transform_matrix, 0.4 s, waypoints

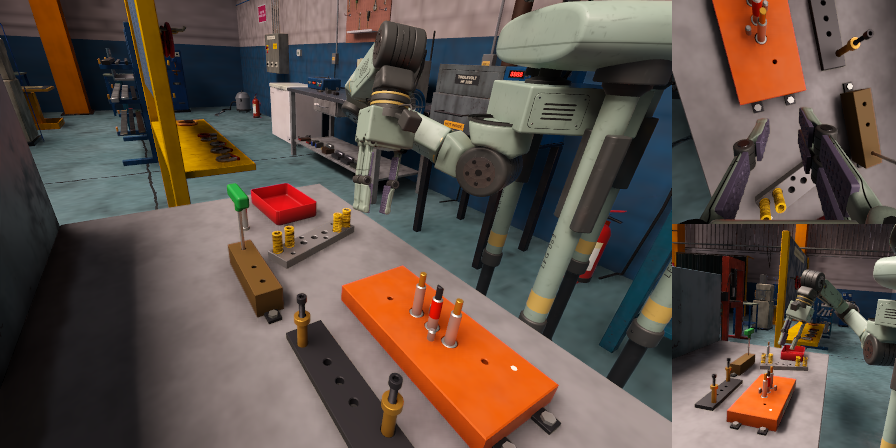R 479 223 151, 8 33 -94, 91 37 20, 32. Base. Camera 497 738 364, 8 -89 -45, -99 -10 3
matrix: -0.416 0.906 0.076 0.479 0.868 0.371 0.331 0.223 0.271 0.204 -0.941 0.151; gripper: 0.032
base: 0.000 0.000 0.000

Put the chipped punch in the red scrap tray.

matrix: -0.581 0.814 -0.001 0.395 0.814 0.581 0.004 0.361 0.004 0.002 -1.000 0.139
